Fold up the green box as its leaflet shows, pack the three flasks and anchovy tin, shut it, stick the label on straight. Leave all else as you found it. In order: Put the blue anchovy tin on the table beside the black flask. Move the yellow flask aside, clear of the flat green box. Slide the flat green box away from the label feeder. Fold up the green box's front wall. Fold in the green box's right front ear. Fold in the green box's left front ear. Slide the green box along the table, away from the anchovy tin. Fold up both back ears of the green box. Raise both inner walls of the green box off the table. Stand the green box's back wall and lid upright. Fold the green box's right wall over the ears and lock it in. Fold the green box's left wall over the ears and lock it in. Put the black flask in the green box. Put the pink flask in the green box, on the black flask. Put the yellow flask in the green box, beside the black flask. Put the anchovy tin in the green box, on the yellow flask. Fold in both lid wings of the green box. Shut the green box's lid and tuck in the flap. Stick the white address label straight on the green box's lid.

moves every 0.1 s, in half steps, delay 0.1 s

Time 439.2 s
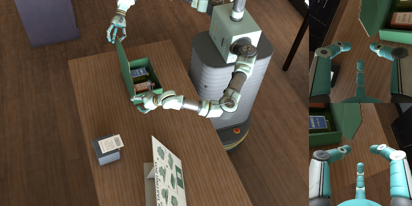C553 R442853638476562426406504534046t500469647i527515646m473515647e514820723 L481853523435562544553496584046t500531647i527484647m473485647e590827495

hold
R501498482t500503499i497498499m503498499 L491498517t500497499i497502499m503502499
R503498462t500510497i489493496m512493496 L479498535t500490497i488507496m512507496
R508498446t500504499i496498499m504498499 L472496550t500497499i496503499m504502499
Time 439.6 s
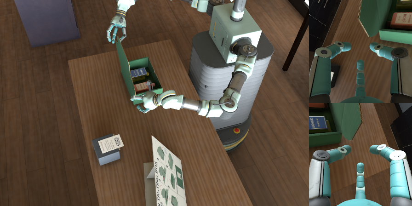C553 R442853637476562426406504534043t500470646i526515646m474515646e514820722 L481853523435562544553496584044t500530646i526485646m474485646e589827495

R512498443t500510497i488493496m512493495 L472496558t500490497i488507495m512507495
R516496441t500496502i504503502m496503502 L477496560t500503502i504497502m495497502
R520496447m495503502e486492469 L482496559i505497502m495497502
R517496461i507504503e490488475 L489496541
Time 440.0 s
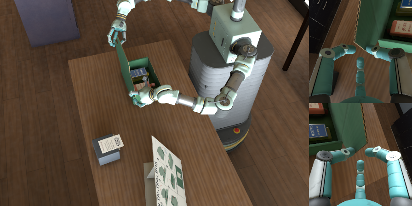C553 R443853628476563426406504534029t500476645i519511644m481511644e512820718 L476853532435562544553496584029t500524645i519489644m481489644e584827497

R512496479e493494483 L496498524
hold
hold
L502496502
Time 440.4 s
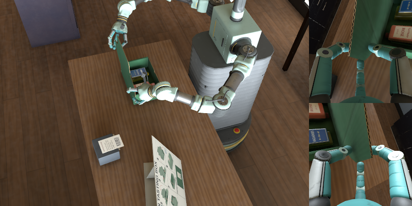C553 R444853624476562426406504534040t500472647i524514647m476514646e511818716 L475853536435562544553496584039t500528647i524486646m476486646e582827498

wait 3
L502498502
hold
hold
Rt500506500i496498500m504498500 Lt500494500i496502500m504502500
R506496502 L504496502
Rt500506500i496497500m504498500 L506496502i496502500m504502500
R508496503t500506500i496497500m504498500 L506496502t500494500i496502500m504502500
